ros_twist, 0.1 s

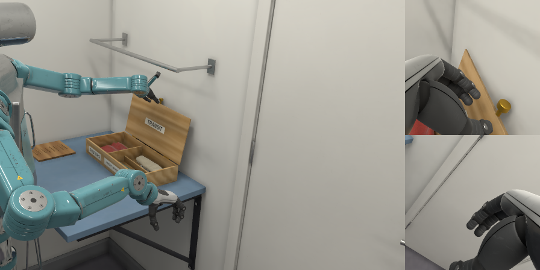R 515 -299 962, 16 6 -99, 94 31 17, 52, tips 15 13 124, 21 80 125, 4 80 125. L 647 462 1107, 70 31 -64, 41 -91 1, 34, tips 15 -22 125, 21 -71 126, 5 -72 125. Base. Camera 191 -1362 1675, 34 87 -36, 94 -33 9

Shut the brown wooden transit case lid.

right_twist: {linear: {x: 0.000, y: 0.000, z: 0.000}, angular: {x: 0.00, y: 0.00, z: 0.00}}
right_gripper: {position: 0.052}
right_thumb: {thumb_x: 0.000, thumb_y: 0.000, thumb_z: 0.000}
right_index: {index_x: 0.000, index_y: 0.000, index_z: 0.000}
right_middle: {middle_x: 0.000, middle_y: 0.000, middle_z: 0.000}
left_twist: {linear: {x: 0.034, y: 0.013, z: -0.002}, angular: {x: 0.00, y: -0.03, z: 0.15}}
left_gripper: {position: 0.034}
left_thumb: {thumb_x: 0.000, thumb_y: 0.000, thumb_z: 0.000}
left_index: {index_x: 0.000, index_y: 0.000, index_z: 0.000}
left_middle: {middle_x: 0.000, middle_y: 0.000, middle_z: 0.000}
cmd_vel: {linear: {x: 0.000, y: 0.000}, angular: {z: 0.00}}
